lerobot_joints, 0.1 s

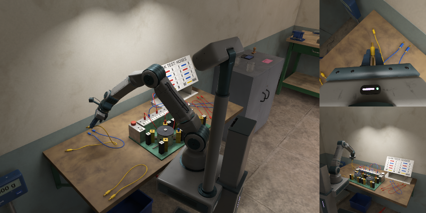R joints -7 35 -5 97 55 31 102, 691 124 188, 43 40 -81, 63 -78 -6, 12. Torso joints 583. Base. Camera -320 988 1094, 45 -73 -52, -85 -53 1
{"j1.pos": -6.9, "j2.pos": 35.1, "j3.pos": -4.5, "j4.pos": 96.6, "j5.pos": 54.8, "j6.pos": 30.5, "j7.pos": 102.0, "grip.pos": 11, "t1.pos": 583.2, "forward.pos": 0.0, "left.pos": 0.0, "turn_left.pos": 0.0}

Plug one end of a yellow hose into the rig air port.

{"j1.pos": -6.0, "j2.pos": 27.3, "j3.pos": -7.3, "j4.pos": 101.5, "j5.pos": 52.6, "j6.pos": 33.5, "j7.pos": 104.4, "grip.pos": 0, "t1.pos": 583.2, "forward.pos": -0.1, "left.pos": -0.1, "turn_left.pos": 0.0}
